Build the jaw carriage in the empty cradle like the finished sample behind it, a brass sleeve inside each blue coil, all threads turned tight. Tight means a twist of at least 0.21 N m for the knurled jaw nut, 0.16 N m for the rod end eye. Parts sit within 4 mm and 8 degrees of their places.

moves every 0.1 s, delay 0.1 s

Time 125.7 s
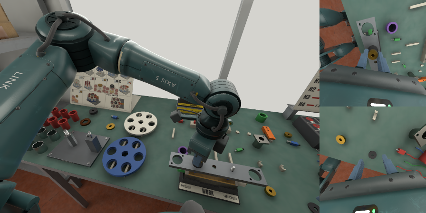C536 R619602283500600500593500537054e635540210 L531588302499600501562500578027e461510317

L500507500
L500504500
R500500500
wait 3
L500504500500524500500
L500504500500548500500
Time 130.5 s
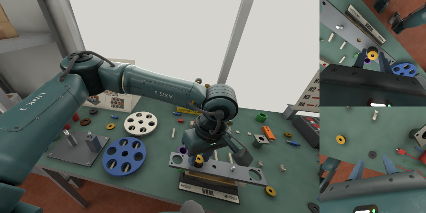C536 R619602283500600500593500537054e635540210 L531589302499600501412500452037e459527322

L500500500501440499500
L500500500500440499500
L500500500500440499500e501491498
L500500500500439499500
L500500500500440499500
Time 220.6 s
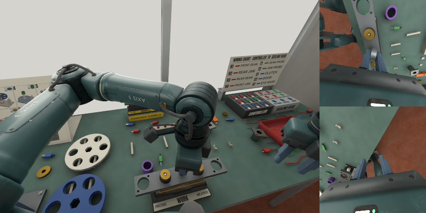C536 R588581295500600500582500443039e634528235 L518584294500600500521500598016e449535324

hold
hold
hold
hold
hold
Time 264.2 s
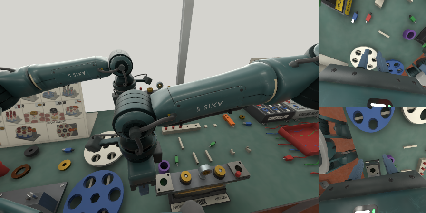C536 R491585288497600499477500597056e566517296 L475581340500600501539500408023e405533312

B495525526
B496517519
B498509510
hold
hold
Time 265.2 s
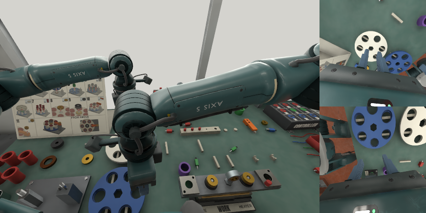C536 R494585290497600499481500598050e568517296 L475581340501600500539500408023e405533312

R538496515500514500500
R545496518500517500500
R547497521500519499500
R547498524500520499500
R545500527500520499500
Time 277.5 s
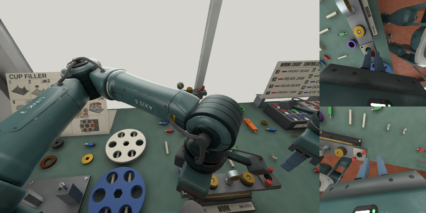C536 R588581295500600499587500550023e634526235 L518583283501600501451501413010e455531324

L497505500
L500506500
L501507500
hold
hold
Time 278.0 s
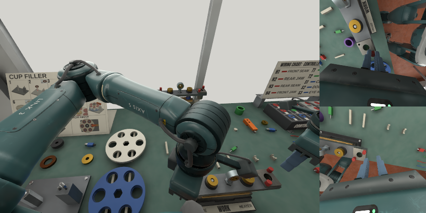C536 R588581295500600499587500550023e634526235 L518586282500600500451501413010e454533324

hold
L500504500
L500508500
L500509500
L500507500
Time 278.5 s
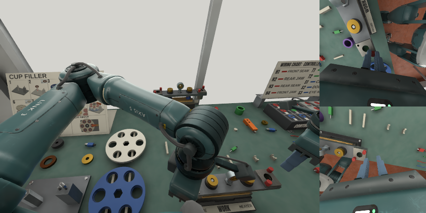C536 R588581295500600499587500550023e634526235 L518589282500600500451501413010e454534324

L500504500
hold
hold
L500501500500500500513
hold
hold
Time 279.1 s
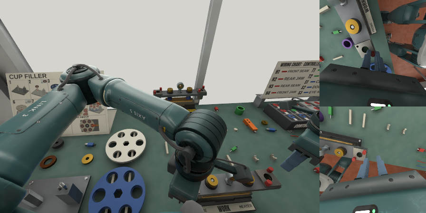C536 R588581295500600499587500550023e634526235 L517590282501600500451500413023e454535324

hold
hold
hold
R492503511500500500505 L497489503500499500500
R484507522500501500500 L492478507500496500500
R476510533 L480474517500490500500
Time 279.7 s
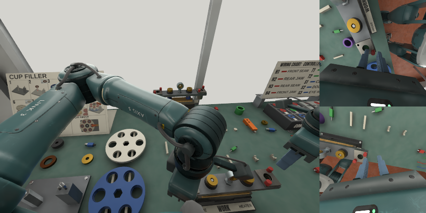C536 R585583299500600499587500549028e632525241 L516585284501600501453501411023e452532324

R472512539e481489547 L469477525500484500500
R469513542501501500500 L463481530500482500500
R468513542 L461484531500481500500
R469513542 L460489532500480500500
R469513542501501500500 L460494532500479500500
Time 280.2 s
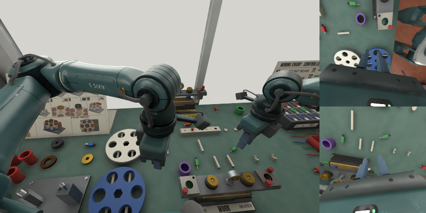C536 R569590320500600499588500548028e620522267 L497575299501600501485501401023e425529321

R469513542 L459500532499479501500
R469513543500501500500 L460504532499480501500
R469513543 L461510532500480501500
R469513542501501500500 L463514531501481500500e463507477
R469513542 L469513524500485500500
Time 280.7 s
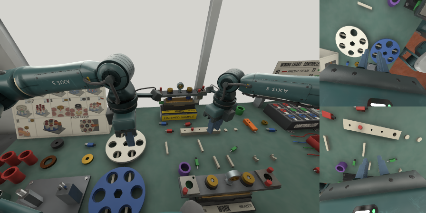C536 R552597343500600499588500547028e600527286 L477579316501600500522500402023e402534310

R470513541501501500500 L478509518500489500500
R475511535 L489506509500494501500
R482508527
R491504516 L500500500
R497501506
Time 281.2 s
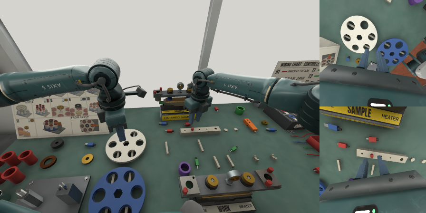C536 R541602358501600499589500546028e580534296 L471581321500600500532500405023e397535306

hold
R500499501
hold
hold
hold
R501500494500501501500
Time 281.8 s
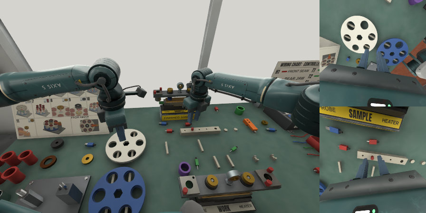C536 R540602359500600500589500546028e580534296 L471581321500600500532500405023e397535306

R502503489
R502513491
R501523497
R500526500
R500522500
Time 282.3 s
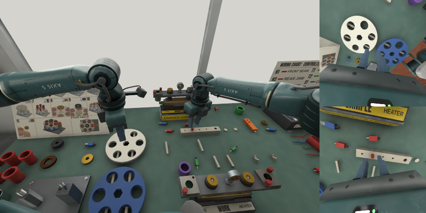C536 R541608356500600500589500545028e583537296 L471581321500600500532500405023e397535306

R500513500
hold
hold
hold
R500500500500500500472
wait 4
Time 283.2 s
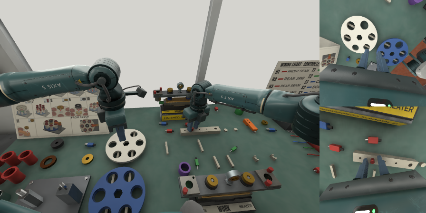C536 R541613356500600500589500545027e582539296 L471581321500600500532500405023e397535306

hold
hold
hold
hold
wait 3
R500487500
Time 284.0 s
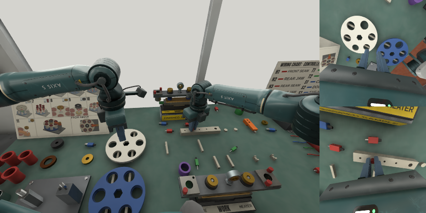C536 R541613356500600500589501545011e582539296 L471581321500600500532500405023e397535306

R499473498500499500500e503480498
R497463488500495500500e510473495
R494461476500490500500e517472491
R492465465500485500500e522476488
R489470458499482500500
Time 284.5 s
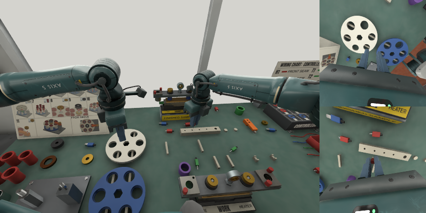C536 R539597349500600501584500554011e589527292 L471582321500600500532500405023e397535306

R488474454499480500500
R488477452499479500500
R488481450499479500500
R488485449499478500500
R487489448499478499500
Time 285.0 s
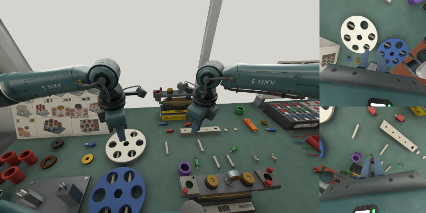C536 R533584322499600500555500583011e598519285 L471582321500600500532500405023e397535306

R486493447499477500500
R486498447499477500500e504492495
R487503449499478500500
R489505456499481500500
R492504467499485500500
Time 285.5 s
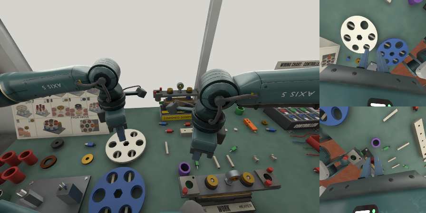C536 R526583295500600500519500598011e599516284 L471582321500600500532500405023e397535306

R495502482499492500500
R497501493
hold
hold
hold
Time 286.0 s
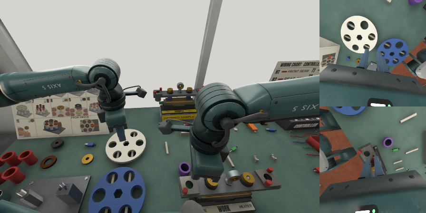C536 R525583291500600499512501599011e598516284 L471582321500600500532500405023e397535306

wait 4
R500504500501500500500
R500508501501500501500
R500509501
R501507501
hold
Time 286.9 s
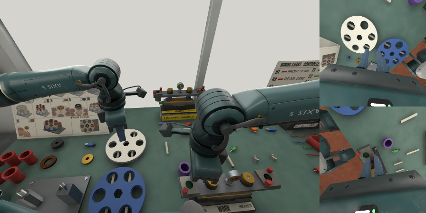C536 R525587291499600500512500599011e599518284 L471582321500600500532500405023e397535306

R500501500
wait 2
R500504500
R500508500
R500509500
R500507500
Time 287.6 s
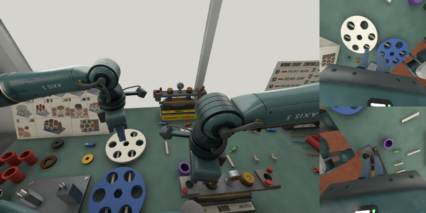C536 R525589291499600500512500599011e599519285 L471582321500600500532500405023e397535306

hold
hold
R500502500500500500512
hold
hold
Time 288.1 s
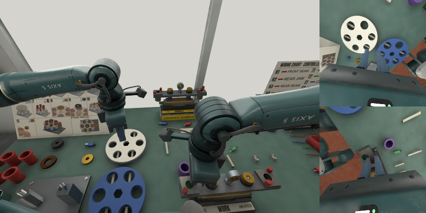C536 R525590291499600500512500599023e599520285 L471582321500600500532500405023e397535306

hold
R500500500
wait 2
R502486500
R507473501500502500537
R522468505501509500500
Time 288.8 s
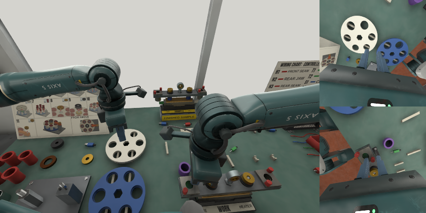C536 R526585291499600500513500599027e600517283 L471582321500600500532500405023e397535306

R538472508500516500500e532488469
R549478510500520500500
R552484511500521500500
R554489512500522500500
R554492512499522500500
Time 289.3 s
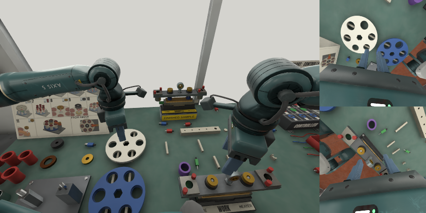C536 R553574297499600501550500587060e619516264 L471581321500600500532500405023e397535306

R555496512499522499500
R555498512500522499500e521508465
R555501512500522500500e517509468
R555503513500522500500e514511472
R555507513500522499500e511512477
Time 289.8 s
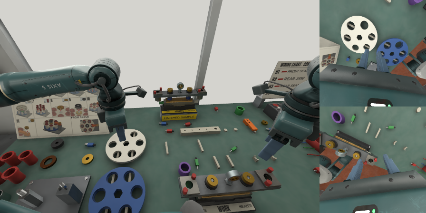C536 R582574304499600500580501560060e630522246 L471582321500600500532500405023e397535306

R554510512500522499500e509511479
R554513512500522500500
R552514511500521500500
R544513510500518499500
R533510508500514499500
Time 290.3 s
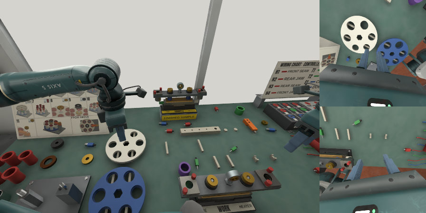C536 R607580309499600500596501529060e633527238 L471582321500600500532500405023e397535306

R518505505500508499500
R507502501
hold
hold
R499500501
hold
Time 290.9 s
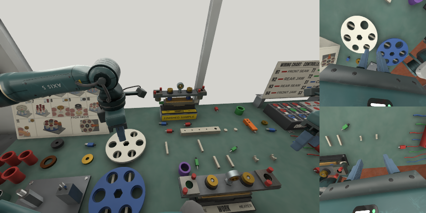C536 R612581310500600500598500522060e634528238 L471582321500600500532500405023e397535306

hold
hold
hold
hold
hold
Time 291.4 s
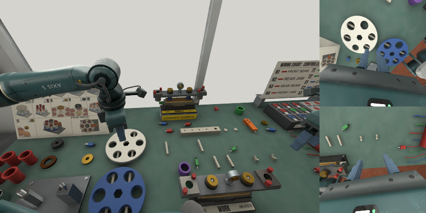C536 R612581310500600500598500522060e634528238 L471582321500600500532500405023e397535306

hold
hold
hold
hold
hold
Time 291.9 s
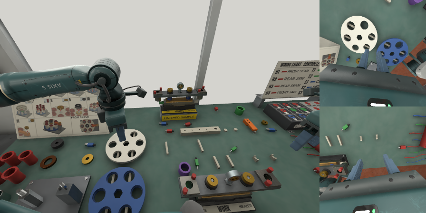C536 R612581310500600500598500522060e634528238 L471582321500600500532500405023e397535306

done
